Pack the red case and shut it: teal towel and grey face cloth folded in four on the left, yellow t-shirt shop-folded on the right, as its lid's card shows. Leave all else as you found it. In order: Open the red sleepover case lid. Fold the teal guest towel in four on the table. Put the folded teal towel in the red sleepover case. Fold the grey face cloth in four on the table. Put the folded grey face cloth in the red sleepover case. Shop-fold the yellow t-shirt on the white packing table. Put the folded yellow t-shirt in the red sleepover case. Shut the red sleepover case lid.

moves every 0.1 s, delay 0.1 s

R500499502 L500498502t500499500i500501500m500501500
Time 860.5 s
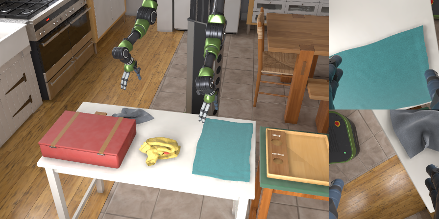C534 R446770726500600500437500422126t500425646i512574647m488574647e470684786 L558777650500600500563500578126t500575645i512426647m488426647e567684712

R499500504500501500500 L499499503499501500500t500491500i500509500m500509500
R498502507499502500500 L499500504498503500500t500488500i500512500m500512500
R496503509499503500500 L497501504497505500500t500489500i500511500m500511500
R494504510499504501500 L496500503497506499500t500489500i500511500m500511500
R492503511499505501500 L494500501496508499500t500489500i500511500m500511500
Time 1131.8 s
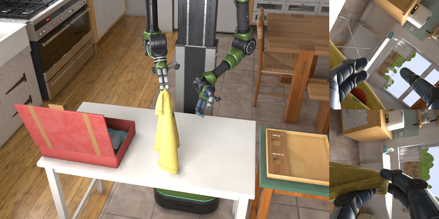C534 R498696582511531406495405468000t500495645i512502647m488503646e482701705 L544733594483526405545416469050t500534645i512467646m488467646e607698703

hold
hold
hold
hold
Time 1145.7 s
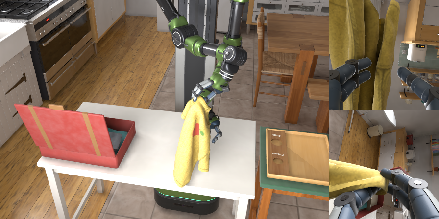C534 R530695560415541466459409493000t500495644i512503647m488502645e523664650 L546758569477517404597500477041t500530646i512471646m488472647e586701685

L497499495
L496500488
L494500482500499500500
L494500481
L495500486
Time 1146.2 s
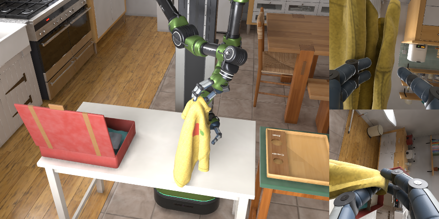C534 R530695560415541466459409493000t500495644i512503647m488502645e523664650 L545758566477517404597500477041t500530646i512471646m488471647e583701681

hold
hold
hold
hold
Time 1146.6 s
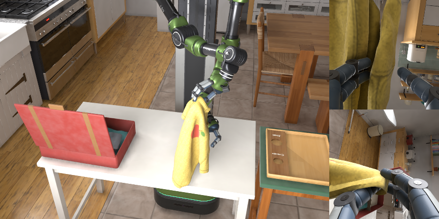C534 R530695560415541466459409493000t500495644i512503647m488502645e523664650 L545759563478517404597500477041t500530646i512471646m488471647e582701679

hold
hold
hold
Lt500496500i500504500m500505500
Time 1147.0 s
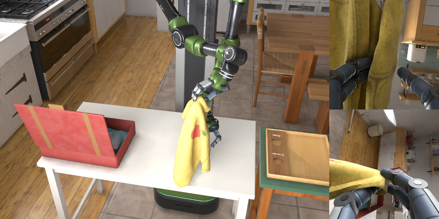C534 R530695560415541466459409493000t500495644i512503647m488502645e523664650 L545758563478517404597500477041t500530646i512471646m488471647e582701679

Lt500495500i500505500m500506500
Lt500495500
Lt500495500i500505500m500506500
Lt500495500i500504500m500506500
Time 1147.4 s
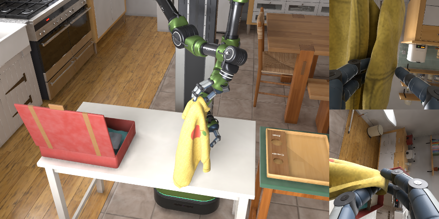C534 R530695560415541466459409493000t500495644i512503647m488502645e523664650 L544759563478517404597500477032t500525645i512475646m488476647e582701679

Lt500495500i500504500m500506500
Lt500495500i500504500m500506500
Lt500495500i500504500m500506500
Lt500495500i500504500m500506500
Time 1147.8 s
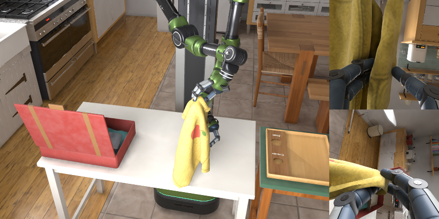C534 R530695560415541466459409493000t500495644i512503647m488502645e523664650 L545759563478517404597500477019t500519645i512481646m488484647e582701679

Lt500495500i500504500m500506500
Lt500495500i500504500m500506500
Lt500495500i500504500m500506499
Lt500495500i500505500m500506499
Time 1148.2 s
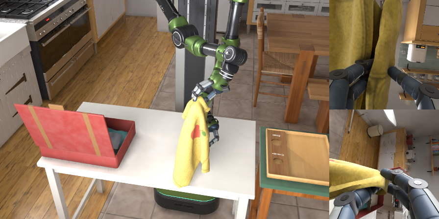C534 R530695560415541466459409493000t500495644i512503647m488502645e523664650 L545759563478517404597500477009t500513646i512485646m488490647e582701679

Lt500495500i500505500m500506500
Lt500495500i500505500
Lt500495500i500505500m500505500
Lt500493499i500505500
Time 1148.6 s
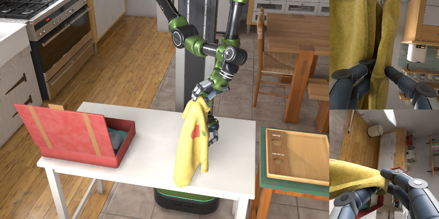C534 R530695560415541466459409493000t500495644i512503647m488502645e523664650 L545759563478517404597500477000t500509646i512490647m488495648e582701679

Lt500497499i500505500
Li500506499m500504498
Li500507499
Lt500491496i500505497m500508496
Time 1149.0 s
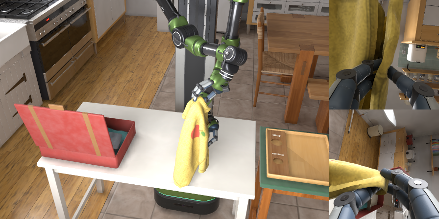C534 R530695560415541466459409493000t500495644i512503647m488502645e523664650 L545759563478517404597500477000t500509647i512493648m488495648e582701679

Lt500479489i500513493m500517492
Lt500470481i500521487m500524486
Lt500467478i500524486m500527484
Lt500469479i500523487
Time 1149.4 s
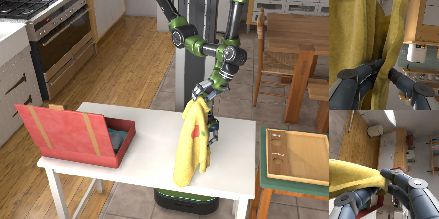C534 R530695560415541466459409493000t500495644i512503647m488502645e523664650 L545759563478517404597500477000t500507646i512496646m488496648e582701679

hold
hold
hold
hold
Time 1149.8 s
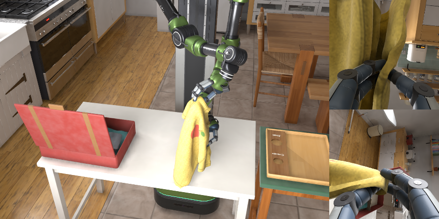C534 R530695560415541466459409493000t500495644i512503647m488502645e523664650 L545759563478517404597500477000t500506645i512496646m488496647e582701679

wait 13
R497499502500499500500 L500497501500500499500
R494498503500497500500 L502496500500501498500
R490498504499494500500 L503493500500501496500
R486498505499492501500 L505490500500501494500
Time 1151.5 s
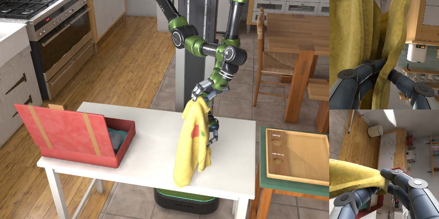C534 R529695560416541465459409492000t500495644i512503647m488502645e522666651 L545758563478518404597499477000t500506645i512496646m488496647e582701679

R482498506499489501500 L506486500500501491500
R479497507499487501500 L508483500499501489500
R476497507499485501500 L509480499499502488500
R475497507499484501500 L509479499499502487500
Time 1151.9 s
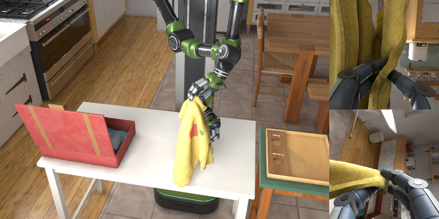C534 R525695561420540456461409489000t500495644i512503647m488502645e518672655 L547755562478519404597492476000t500506645i512496646m488496647e584701681

R474497508499484502500 L508477499499502486500
R475497508499484502500 L507477499499502486500
R474497508499484502500 L506475499499502485500
R474498507499484501500 L505474499499503485500
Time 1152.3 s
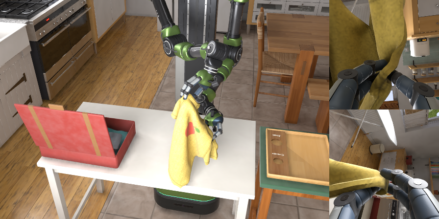C534 R518694562428539443464408483000t500495644i512503647m488502645e511681663 L549749562479522405594478474000t500506645i512497646m488496647e586701684

R475498507500484501500 L504474500499503484500
R476499507500485501500 L503473499499503484500
R477499507499486501500 L503474499499502484500
R477499506499486501500 L502474499499502483500
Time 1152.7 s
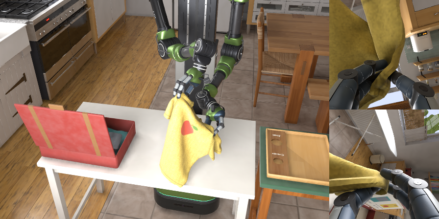C534 R511694564438538431468408477000t500495644i512502647m488502645e503688670 L551741561479525405588463471000t500506645i512497646m488496647e588701688

R478499506499487501500 L501474498499503483500
R479499505499487501500 L501473498498503483500
R480500506499488501500 L501473497498503484500i500521488
R480499505499488501500 L500473497499503484500
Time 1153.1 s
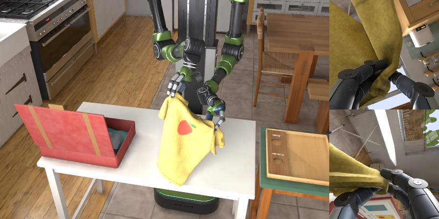C534 R504694565449537422473407473000t500495644i512502647m488502645e496693677 L551733560482528406579446469000t500506645i512497645m488496647e590701690

R481500505499488501500 L500473497499503484500
R480499505499488501500 L500473497499502484500
R481499505499488501500 L500473497499502484500
R481499505499488501500 L499473497499502484500
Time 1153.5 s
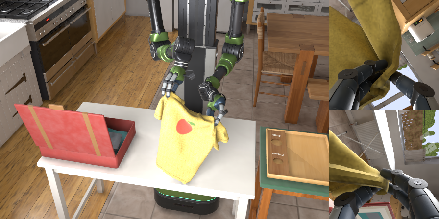C534 R498694566459536416477407471000t500495644i512502647m488503646e491695682 L552725559484530406568434467000t500506645i512497645m488496647e590701691

R482499505500488501500 L498472497499503484500
R481500505500488501500 L498472497499503483500
R481499505500488501500 L497472497499503484500
R482500505499488500500 L495472497499503484500
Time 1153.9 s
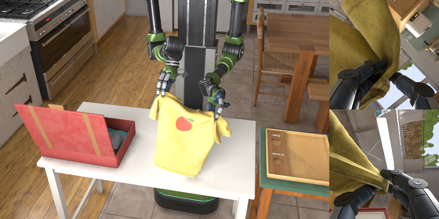C534 R494694567468536412481407469000t500495644i512502647m488503646e489697685 L551718558487532406556424466000t500506645i512497645m488496647e590701691

R483500505499488500500 L493472498499503484500
R483501505499489501500 L492472498499503484500
R483501505499489501500 L490472498499503484500
R484501504499489501500 L489472498499503484500
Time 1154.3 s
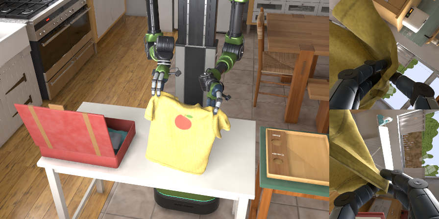C534 R488694568481535408486407467000t500495644i512502647m488503646e484698689 L549709556490534406540415465000t500506645i512497645m488496647e590701690

R484501504500489501500 L488472497499503484500
R484502504500490501500 L488473498499503484500
R486501504500491500500 L489475498499502485500
R489501504499492500500 L490478499499502487500
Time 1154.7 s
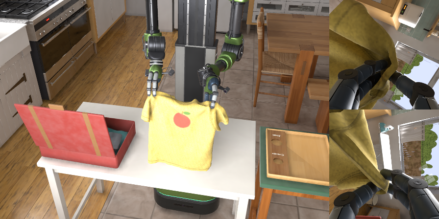C534 R484695569491535407491406466000t500495644i512502647m488503646e482699691 L546701555493535406524409465000t500506645i512497645m488496647e589701688

R491500503499493500500 L492483499499502490500
R494500503 L494487500499501493500
R496500502500497500500 L496492500
hold
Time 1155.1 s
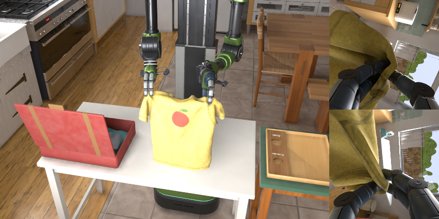C534 R481695569497534406493406466000t500495644i512502647m488503646e481699692 L544696555495535406514407465000t500506645i512497645m488496647e588701687

hold
hold
hold
hold
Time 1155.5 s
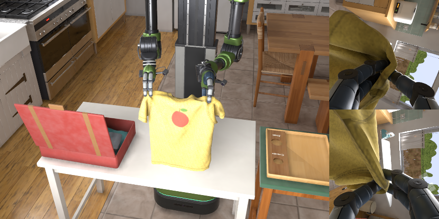C534 R481695569498534406493406466000t500495644i512502647m488503646e481699692 L543695554495534406513407465000t500506645i512497645m488496647e588701687

R501499501
R502499501 L501499502
hold
hold
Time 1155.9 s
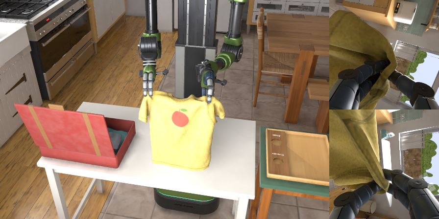C534 R481695569498534406493406466000t500495644i512502647m488503646e481699692 L543695554495534406513407465000t500506645i512497645m488496647e588701687

L501499501
hold
hold
hold
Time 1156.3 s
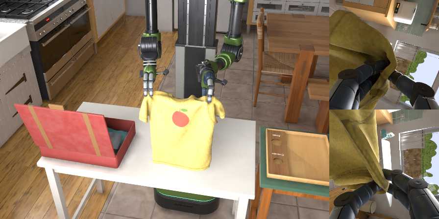C534 R481695569498534406493406466000t500495644i512502647m488503646e481699692 L543695554495534406513407465000t500506645i512497645m488496647e588701687

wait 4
R500499501 L500499501
R499499499 L499499499 B498500500
R498499497 L498499497 B496501500
R497499494 L497499494 B493502500
R496499492 L497499492 B490502500
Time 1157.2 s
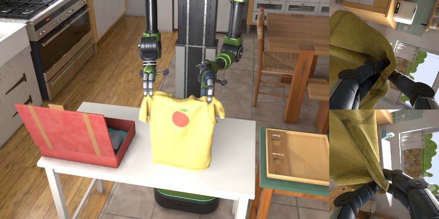C534 R481695569498534406493406466000t500495644i512502647m488503646e482699693 L543695554495534406513407465000t500506645i512497645m488496647e588701687

R496499489 L496499489 B488502500
R494499487 L495498487 B487502500
R493499484 L493499485 B486503500
R492500482 L492499482 B484503499
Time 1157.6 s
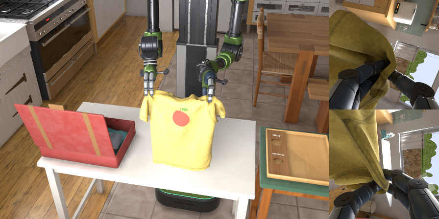C534 R481695570498534406494406466000t500495644i512502647m488503646e483698694 L544695555495534406513407466000t500506645i512497645m488496647e588701688

R492499481 L491500481 B484503499
R492499482 L492499482 B484503500
R492498483 L492499483 B485503500
R492499483 L493499483 B486503500
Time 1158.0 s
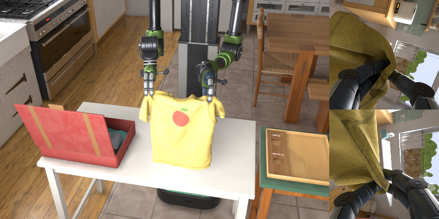C534 R481695570498534406493406466000t500495644i512502647m488503646e485696695 L544695556495534406513407466000t500506645i512497645m488496647e587700689

R493499485 L494499485 B487502500
R494499486 L494499486 B489502500
R495500489 L495499489 B491502500
R496499492 L496499492 B494502500
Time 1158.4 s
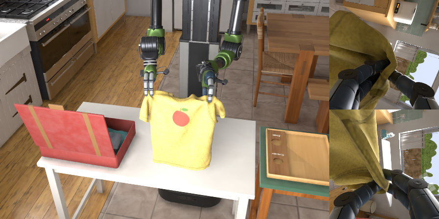C534 R481695570498534406493406466000t500495644i512502647m488503646e486695695 L544695555495534406513407466000t500506645i512497645m488496647e587700689

L498499495 B496501500
R499499498
hold
hold
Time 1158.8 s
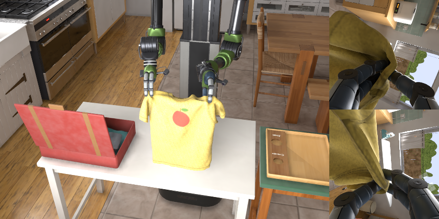C534 R481695569498534406493406466000t500495644i512502647m488503646e487694695 L544695555495534406513407465000t500506645i512497645m488496647e587699688

hold
hold
hold
hold
hold
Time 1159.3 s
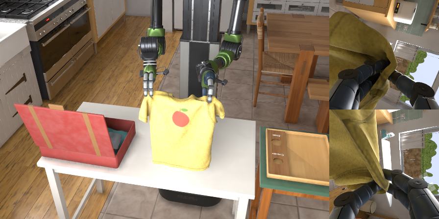C534 R481695569498534406493406466000t500495644i512502647m488503646e486694695 L544695555495534406513407465000t500506645i512497645m488496647e587699688

hold
hold
hold
hold
R500502500500502500500 L500502500
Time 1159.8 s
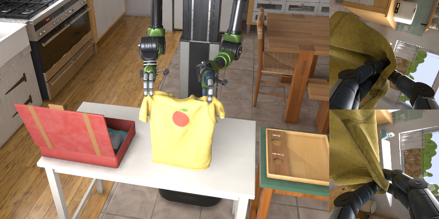C534 R481695569498534406493406466000t500495644i512502647m488503646e486694695 L544695555495534406513407465000t500506645i512497645m488496647e587699688

R500505499501503501500 L500506499501499500500
R500511497502506501500 L499511497
R499516497502508502500 L499516496502498500500
R500523498502508501500 L499522497503498499500
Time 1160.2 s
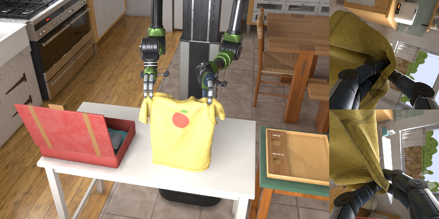C534 R481697569494536407493407465000t500495644i512502647m488503646e487694694 L543697554496535406513407465000t500506645i512497645m488496647e586699688

R500528500503507501500 L500528500503498499500
R501531505 L501531505503498499500
R501531510503502500500 L503532510503499500500
R502531515503501500500 L504531515503500500500
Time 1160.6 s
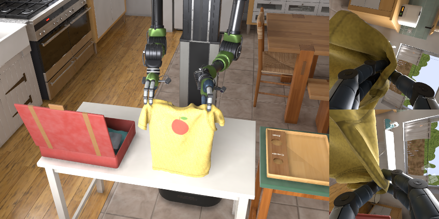C534 R481706568487538408491408463000t500495644i512502647m488503646e488694695 L543706553498538407513408462000t500506645i512497645m488496647e586699687

R503530518504500500500 L505530518504500500500
R504529521504500500500 L505528520504500500500
R505528523504500499500 L506527522504500500500
R505526524504500499500 L506526523504500500500
